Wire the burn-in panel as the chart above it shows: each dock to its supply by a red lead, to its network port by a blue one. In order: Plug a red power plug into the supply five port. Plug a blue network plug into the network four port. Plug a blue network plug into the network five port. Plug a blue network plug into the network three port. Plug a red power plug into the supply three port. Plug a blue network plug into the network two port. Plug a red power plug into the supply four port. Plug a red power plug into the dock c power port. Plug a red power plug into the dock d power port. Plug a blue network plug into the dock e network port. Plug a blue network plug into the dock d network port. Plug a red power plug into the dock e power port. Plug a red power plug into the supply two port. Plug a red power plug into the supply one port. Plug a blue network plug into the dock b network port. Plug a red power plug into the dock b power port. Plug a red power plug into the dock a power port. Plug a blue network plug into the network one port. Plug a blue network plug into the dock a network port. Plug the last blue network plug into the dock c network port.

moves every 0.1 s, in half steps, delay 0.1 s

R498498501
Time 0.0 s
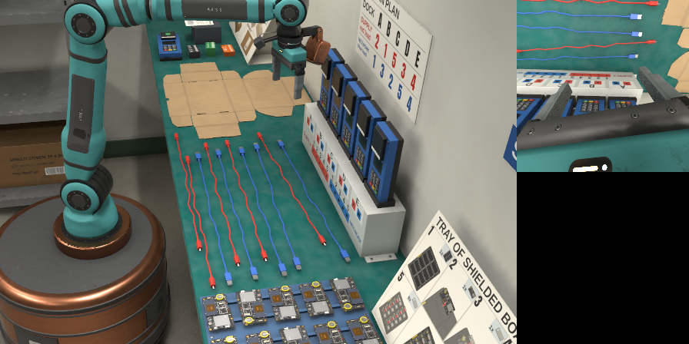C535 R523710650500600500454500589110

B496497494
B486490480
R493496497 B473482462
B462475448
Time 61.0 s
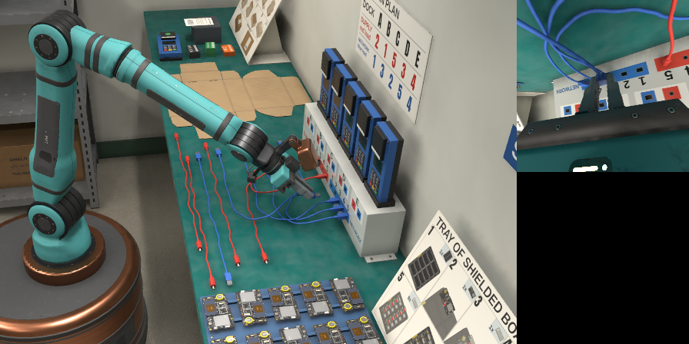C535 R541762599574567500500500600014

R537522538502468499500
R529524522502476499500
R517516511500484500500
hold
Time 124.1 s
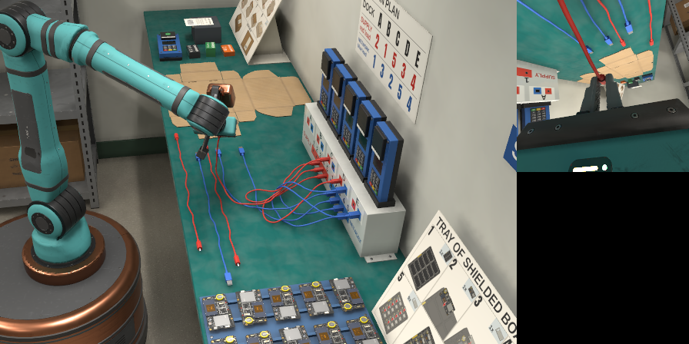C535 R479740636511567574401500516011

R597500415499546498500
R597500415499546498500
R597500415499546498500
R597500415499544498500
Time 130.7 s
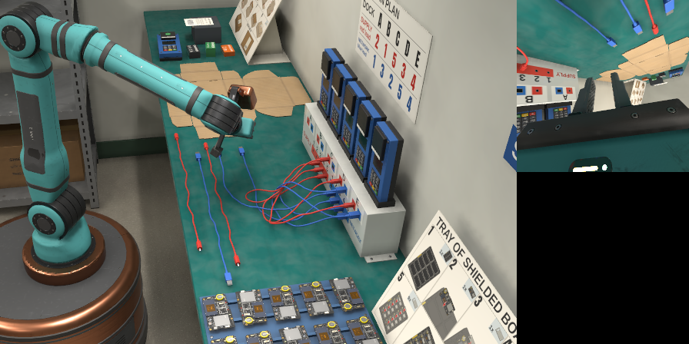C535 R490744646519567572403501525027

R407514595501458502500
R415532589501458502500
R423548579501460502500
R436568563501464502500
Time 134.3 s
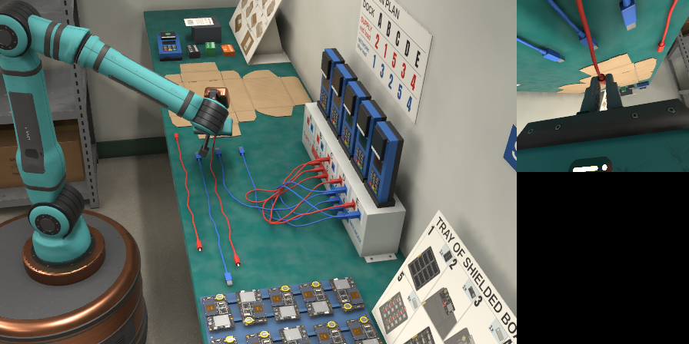C535 R474759671505566575400499507011

R568446477499546498500
R573454476499544498500
R578466473501546497500
R581478473501546497500
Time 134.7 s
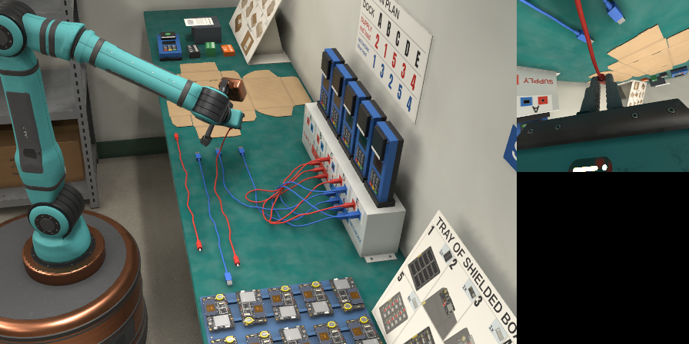C535 R487750666526567570406499535011

R584488471499546498500
R586496470500546500500
R587498469499546498500
R587500469499546498500
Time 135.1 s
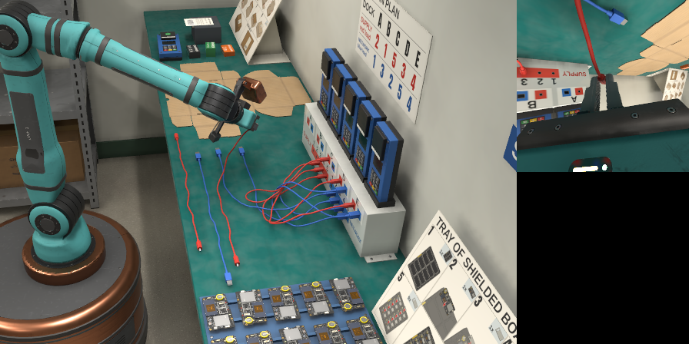C535 R502748661544567560420499560011

R586502470499544498500
R587508469499544498500
R587522469499546498500
R587536469499546498500
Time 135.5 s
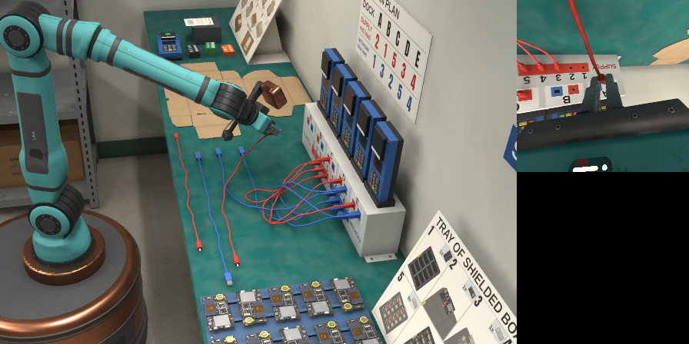C535 R519749655559567545440499580011

R581546473499544498500
R573552476499542498500
R555554485499536498500
R538552496499530498500
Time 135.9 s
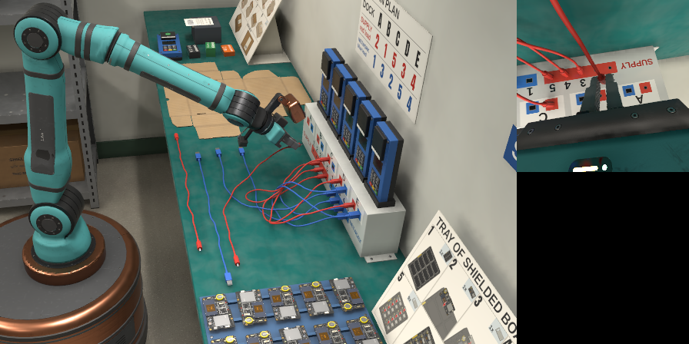C535 R533757650569567527464499593011

R526546502499524498500
R517536503499518498500
R509522503
R503510501
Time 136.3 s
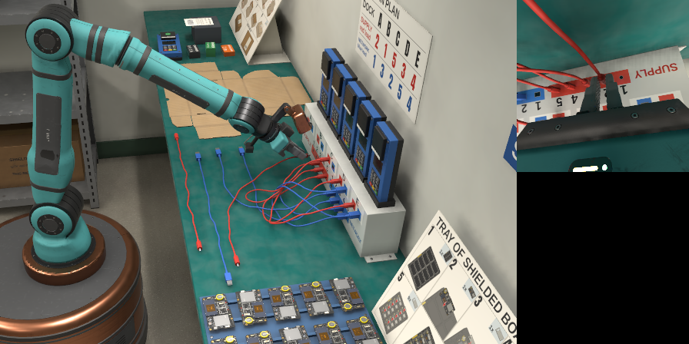C535 R538766650573566517478500597011

R498500501500502500500
hold
hold
hold
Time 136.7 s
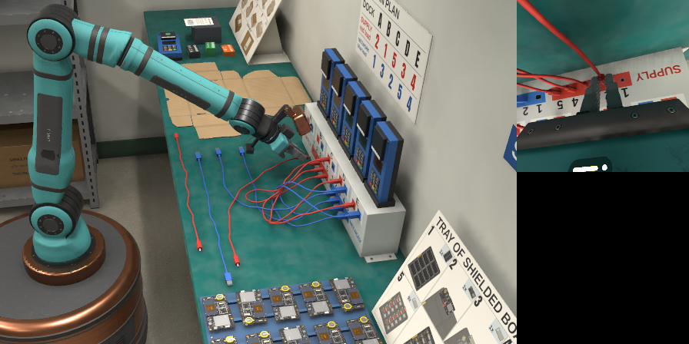C535 R539766650573566516479500598011

R506498501
R511498502
R517498503
R518496505
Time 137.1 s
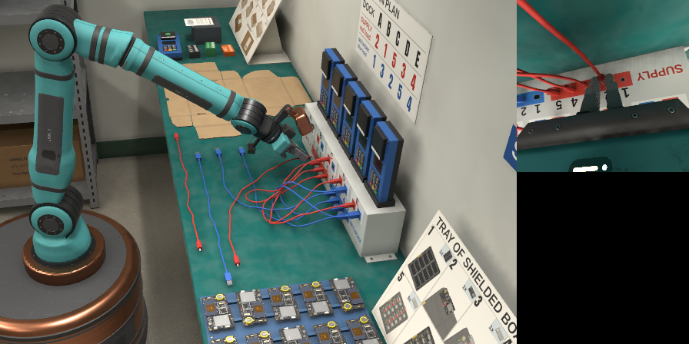C535 R540767650573566516479500598011

R519496507
R520496506
R520498506
R520498506
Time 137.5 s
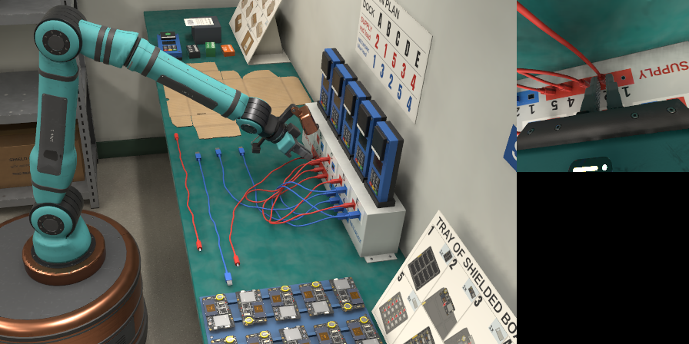C535 R543766651573567516479500598011

R518498505
hold
hold
R504498502
R501498502
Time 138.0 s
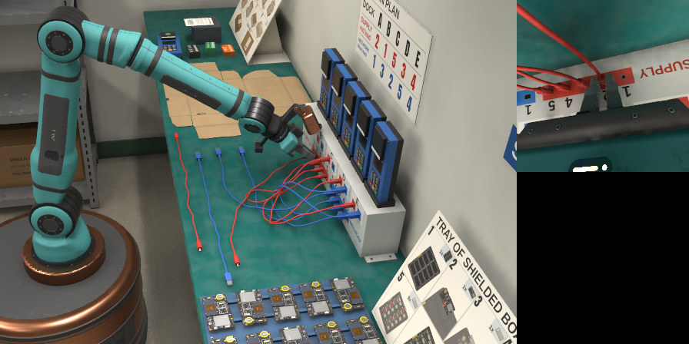C535 R545766651572567516479500598011

R498498501
R496498501
hold
hold
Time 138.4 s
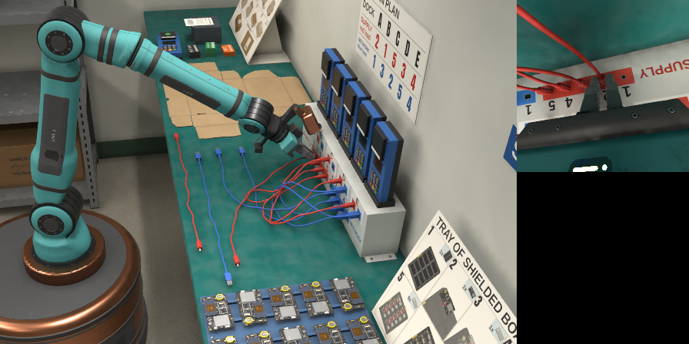C535 R545767651573566516479500598011

R496496501500500500510
hold
hold
hold
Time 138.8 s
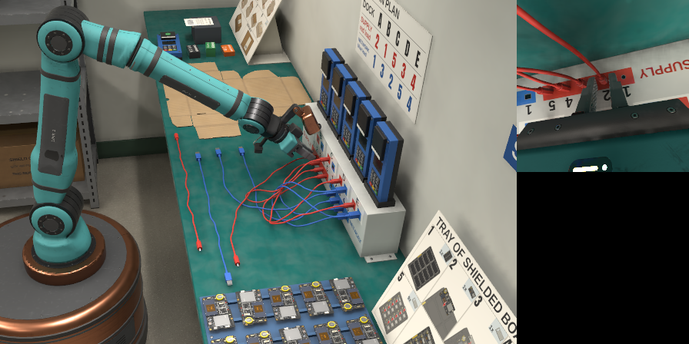C535 R545766651573566516479500598021

R497496499
R492482498
R480464499500496500506
R458444506500486500500
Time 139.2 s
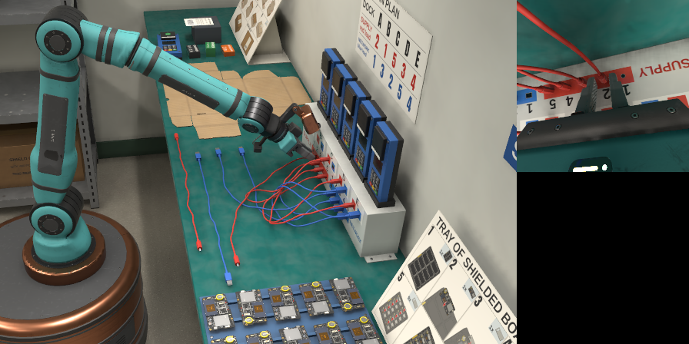C535 R544765651573566516479500598027

R438436515500474500500
R424434523500464500500
R418440528500458500500
R411452532500456500500
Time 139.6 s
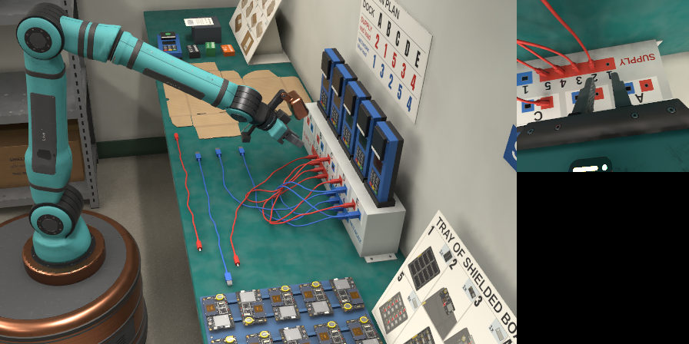C535 R533754654569566528463500593027

R405466534500454500500
R399484535500454500500
R397496537501454502500
R394504539501454502500
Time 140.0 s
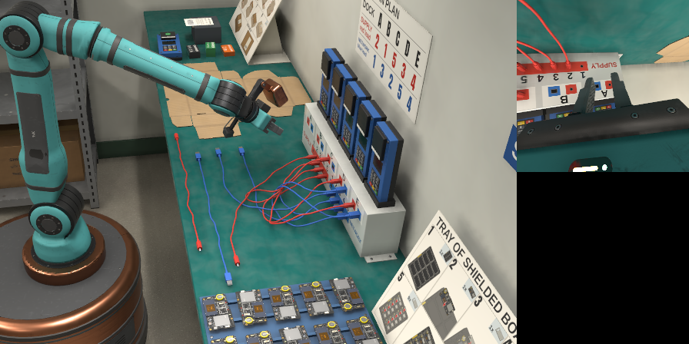C535 R516749660559566546438501579027

R391506538501454502500
R390508537500452500500
R390508537501452502500
R393508537501454502500
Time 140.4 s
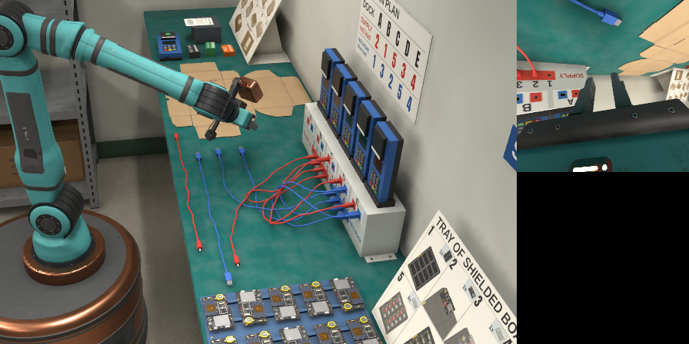C535 R496750667544566561418501558027

R391510538499454503500
R390508537498454501500
R390510537499452503500
R390508537501452502500
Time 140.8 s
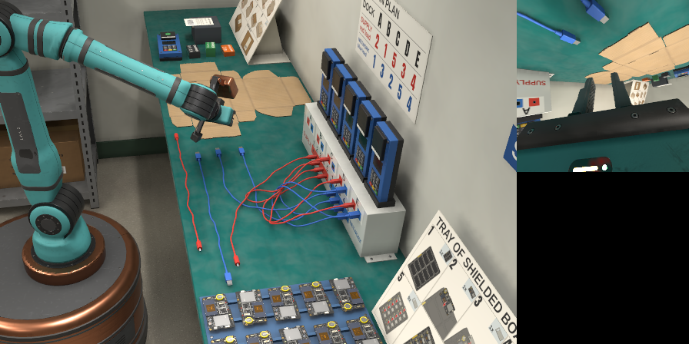C535 R477752674525567570405501533027

R390510537501454502500
R393514534501454502500
R397524532499456503500
R404536529499456503500
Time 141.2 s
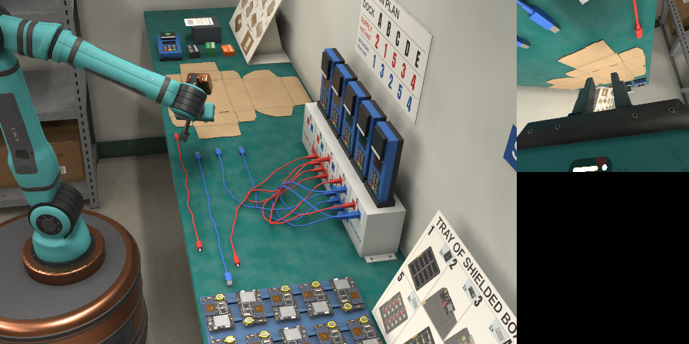C535 R457754680504566575400501504027

R412544527499460503500
R429542523500468500500
R448536515500476500500
R471522507
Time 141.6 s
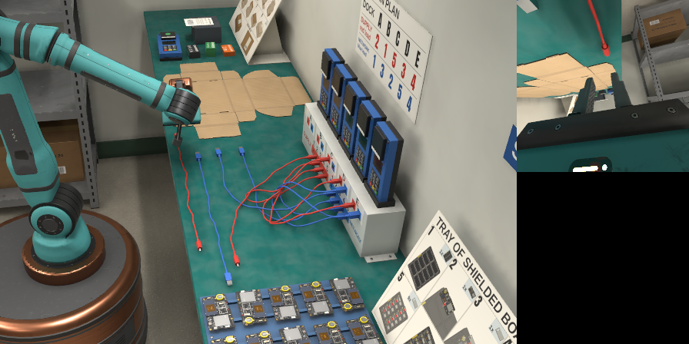C535 R443761685487567573402501482027

R488510503499494503500
hold
hold
R497498499
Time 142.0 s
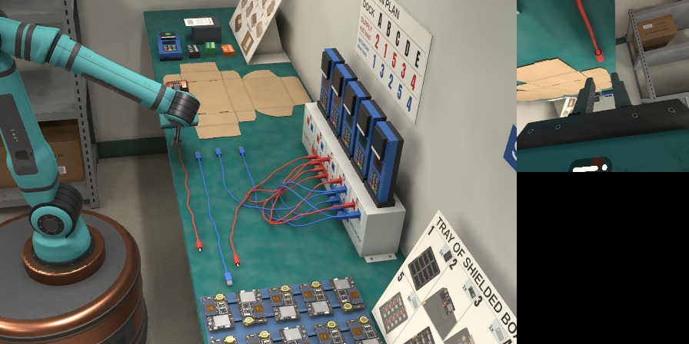C535 R441764686483567573403500478027

R497500499
R497510502
R496524508500502500500
R493540512
R493548512500504500500
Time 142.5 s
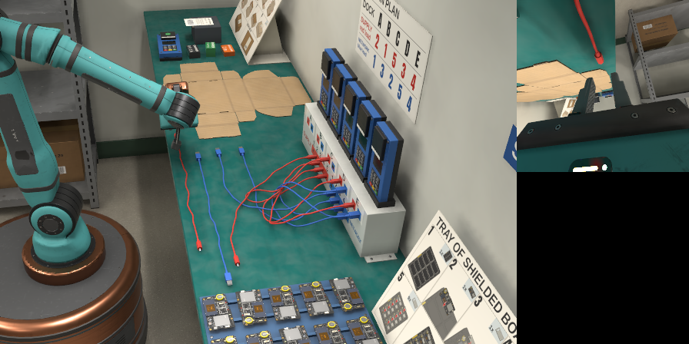C535 R440766687483567573403500478027

R495546511
R497536507
R497520502
hold
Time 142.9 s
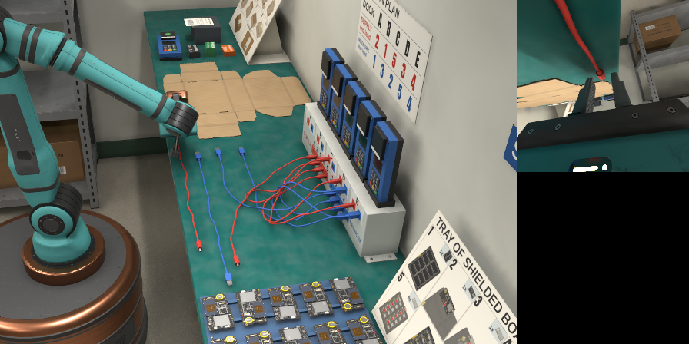C535 R439774689484566573402499479027

R499500498
R500498500499500498473
hold
hold
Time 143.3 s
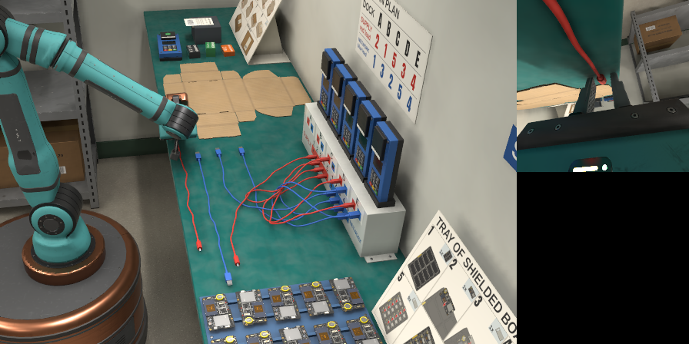C535 R440775689484567573402500480015

R497498499
hold
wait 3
R500500500
hold
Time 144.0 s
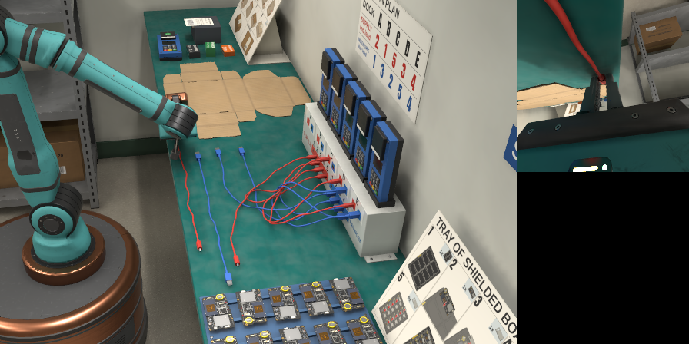C535 R439775689485567573402500479012

hold
hold
R502482499500504500500
R508466497500512500500
R528454491500522500500
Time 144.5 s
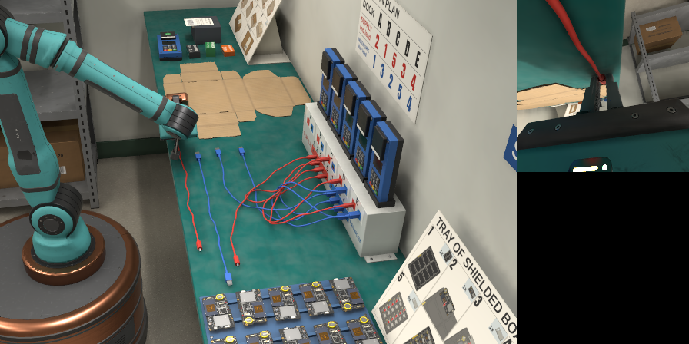C535 R440775689485567573402500480012

R549452484502530499500
R571456477502538499500
R582460472502542499500
R587466472500544500500
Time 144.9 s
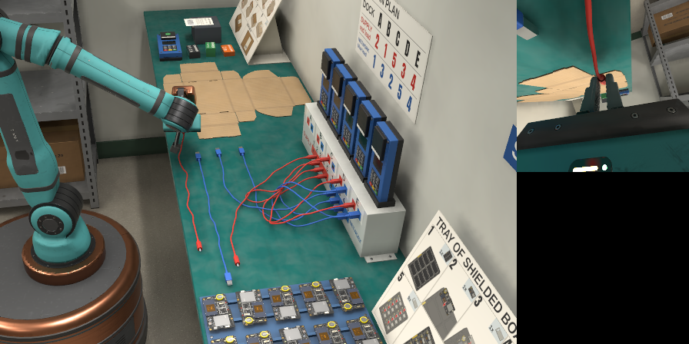C535 R448767686497566575400500497012

R590472469499544498500
R593480470499544498500
R594486469499544498500
R596492468499544498500
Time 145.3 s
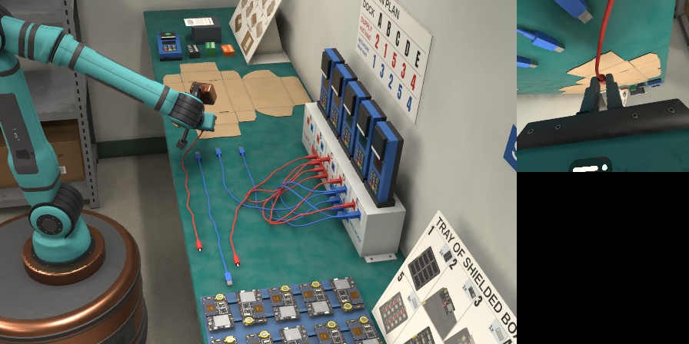C535 R464762681517567572403499524012

R596496468499544498500
R596498468501544497500
R596500468501544497500
R597500465499544498500
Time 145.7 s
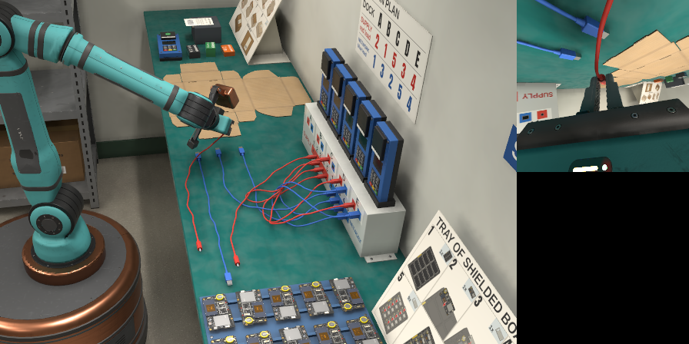C535 R482761675536567565413499549012

R597498465499544498500
R598498467499544498500
R596498468499546498500
R596498468499546498500
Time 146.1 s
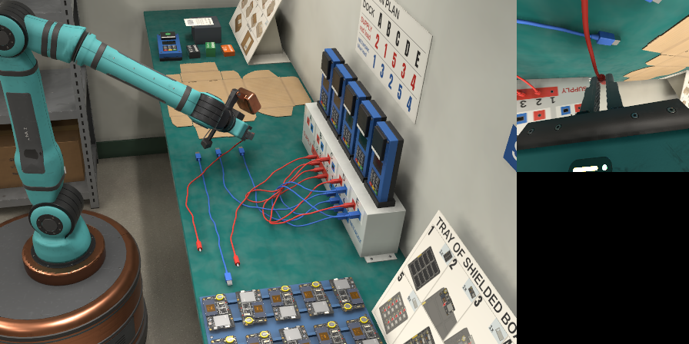C535 R500761669552567553429499571012

R598498467499544498500
R601500465499544498500
R604504465499544498500
R596512471499542498500
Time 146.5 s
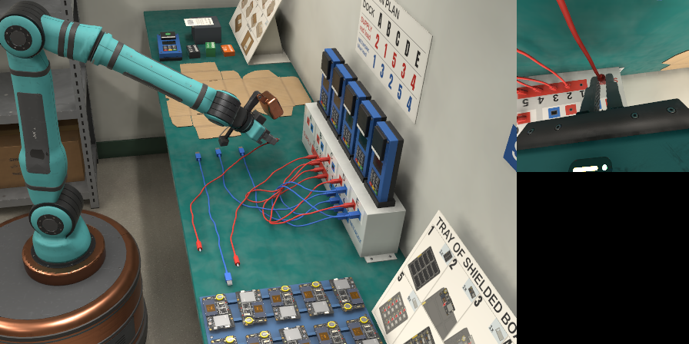C535 R518761662565567536452499588012

R585520480499536498500
R561524491499528498500
R540524500499522498500
R519514504
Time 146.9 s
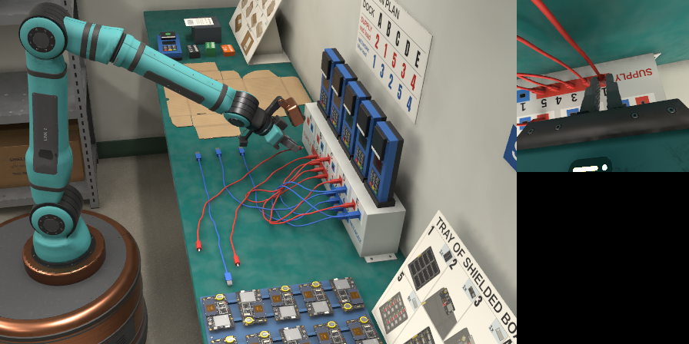C535 R535765658571567520473500596012

hold
hold
hold
hold
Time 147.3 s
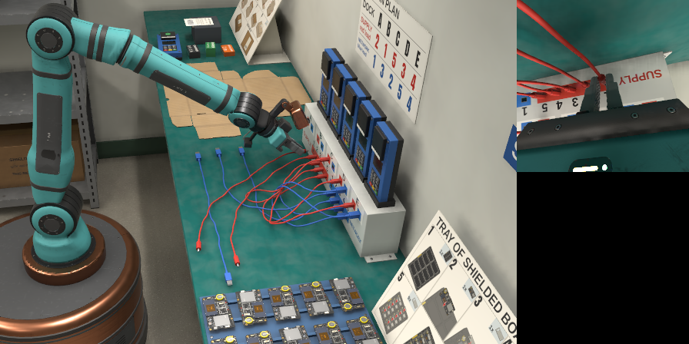C535 R537767658573567516479500598012

R503498501
R510498501
R517498503
R518498505
R518498505
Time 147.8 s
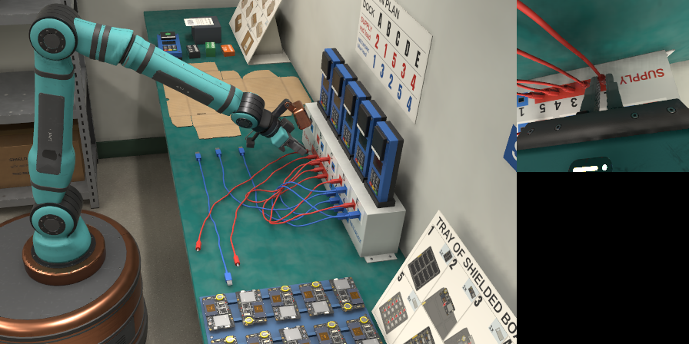C535 R540767659573567516478500598012

R518496505
R520496506
R520498506
R518498505
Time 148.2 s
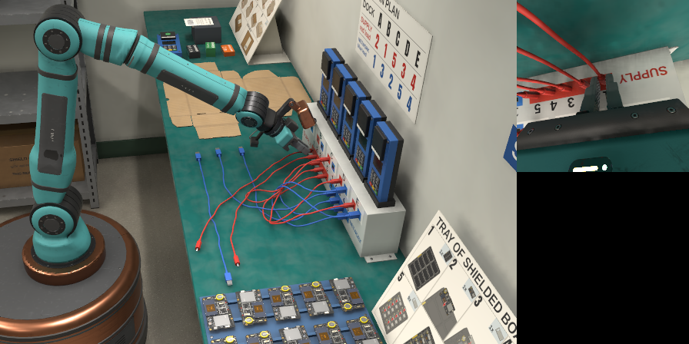C535 R542767659572568516478500598012

hold
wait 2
R504498502
R501498502
R498498501
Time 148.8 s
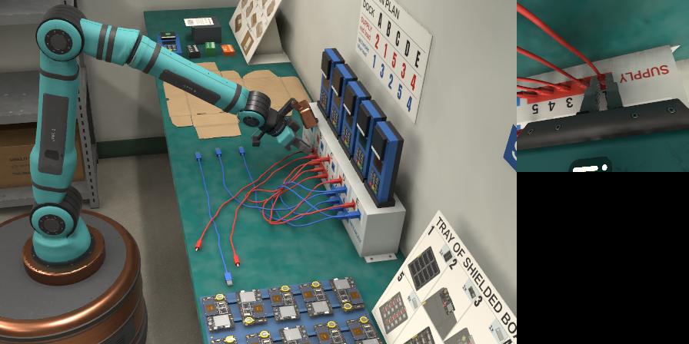C535 R543767660572567516478500598012

R496498501
hold
R496498501
hold
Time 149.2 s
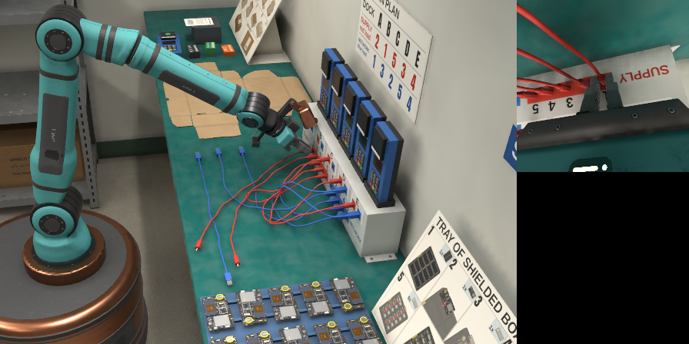C535 R543767660573567516479500598012

hold
R496498501500500500510
hold
hold
hold
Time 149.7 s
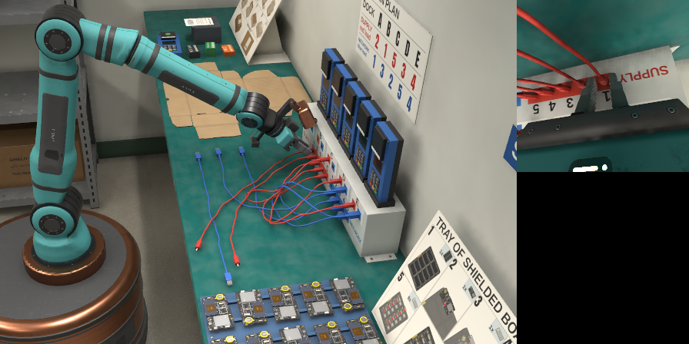C535 R543767660573566516479500598022

R494488499
R486472497
R474460498500492500505
R466458499500478500500
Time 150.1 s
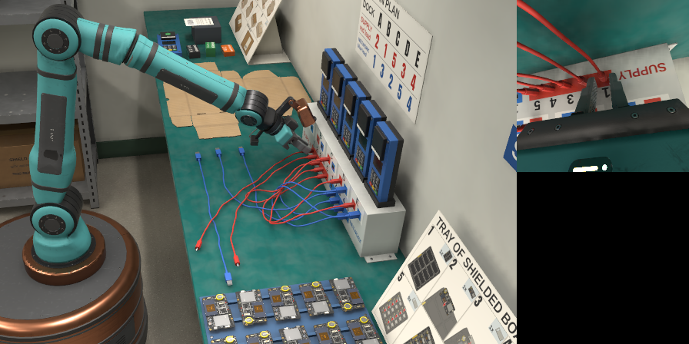C535 R541764659573567516478500598022

R462464504500466500500
R461472506500458500500
R461476509500456500500
R461478509502454499500
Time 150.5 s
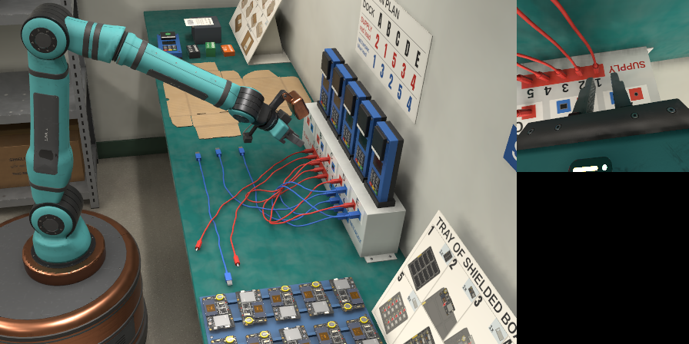C535 R535759660568567531458500591027

R461478509502454499500
R459482508501454502500
R459488508501456502500
R458494509501458502500
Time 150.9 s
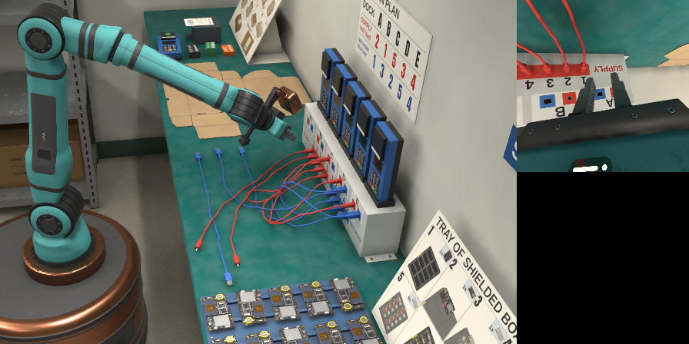C535 R528755662556567549434500575027

R458500509500458500500
R457506507500460500500
R455510508500462500500
R455512508501462502500
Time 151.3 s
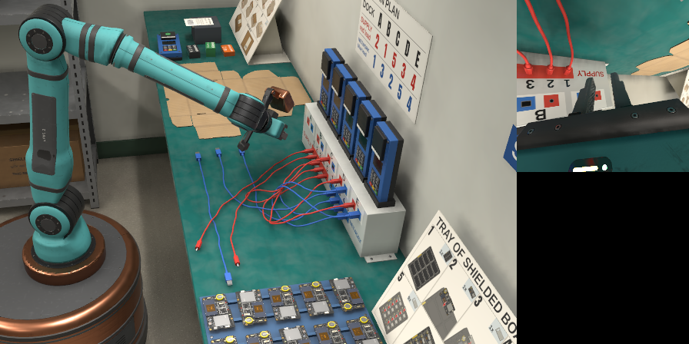C535 R520756663542566562417501556027

R455512508499462503500
R456512505499462503500
R455512508498462501500
R455512508500462500500
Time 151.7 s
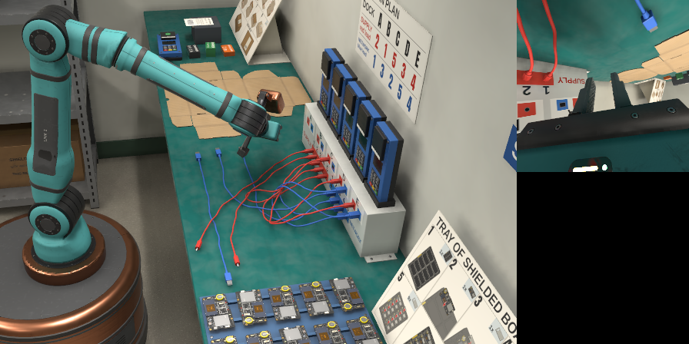C535 R512758664526566570406500535027

R455512508501462502500
R454512506499462503500
R454512506499462503500
R455512508498462501500
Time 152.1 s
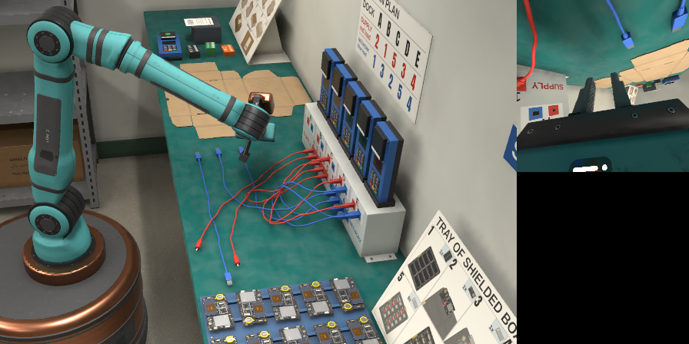C535 R504760666509566574401500512027

R455514508500464500500
R455514508498464501500
R458512506499466503500
R467508505498472501500
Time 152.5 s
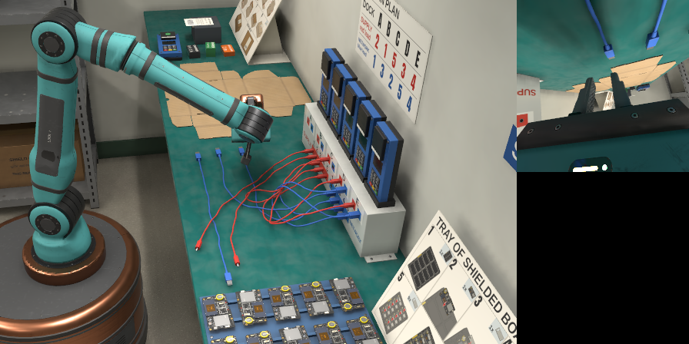C535 R496763667492567574401501489027

R478504503500482500500
hold
hold
hold
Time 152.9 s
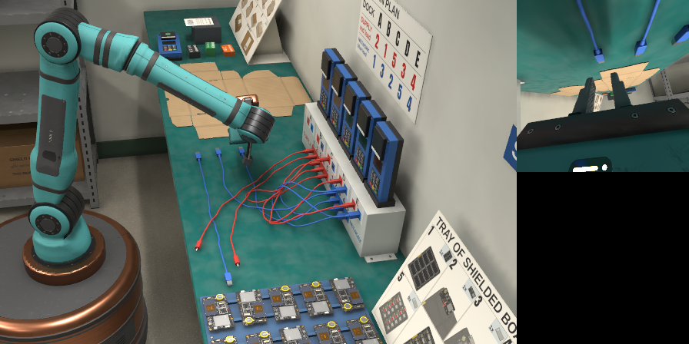C535 R493764667484567573402500478027

R498510504
R497524509
R494540513
R495546515
R495544511
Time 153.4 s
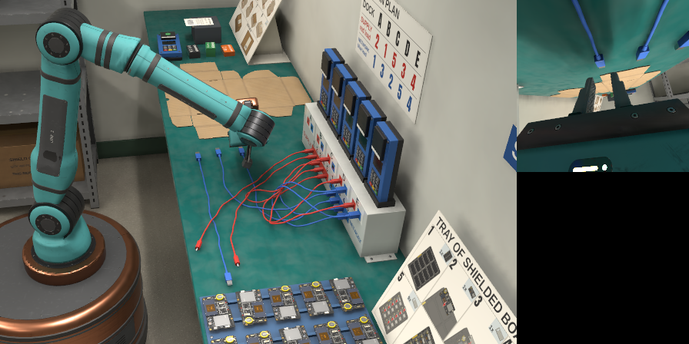C535 R492768668484567573402500478027

R496536508
R498520504
hold
hold
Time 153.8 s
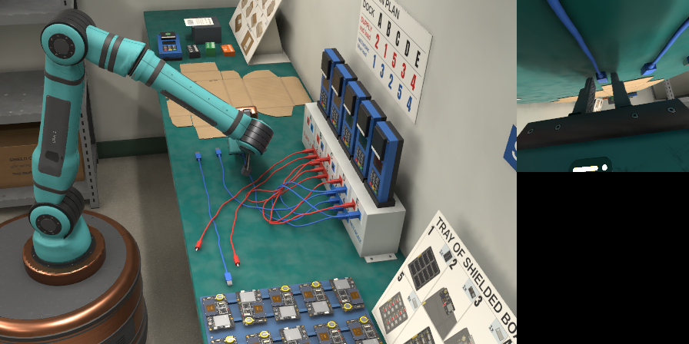C535 R492775670484567573402500478027

R497498499500500500474
hold
hold
hold
